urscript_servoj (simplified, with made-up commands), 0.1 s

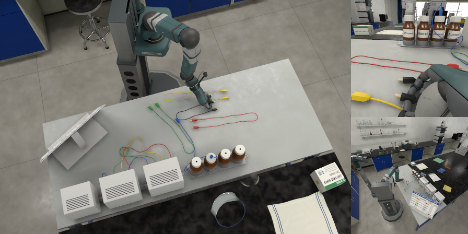R joints 44 56 133 -61 53, 418 -294 -3, 63 6 -77, 11 -99 1, 3, tips 18 33 106, 19 59 108, 7 43 68. Torso joints 661. Base. Camera 350 -1264 1943, -6 41 -91, 100 9 -3
servoj([0.7661, 0.9772, 2.3246, -1.0707, 0.9325])
rq_move(247)
set_thumb([0.018, 0.033, 0.106])
set_index([0.019, 0.059, 0.108])
set_middle([0.007, 0.043, 0.068])
set_torso([0.661])
set_base([0.000, 0.000, 0.0000])

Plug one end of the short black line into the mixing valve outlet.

servoj([0.7664, 1.0613, 2.3175, -1.2399, 1.0633])
rq_move(255)
set_thumb([0.017, 0.036, 0.105])
set_index([0.019, 0.056, 0.106])
set_middle([0.007, 0.043, 0.066])
set_base([0.000, 0.000, -0.0002])
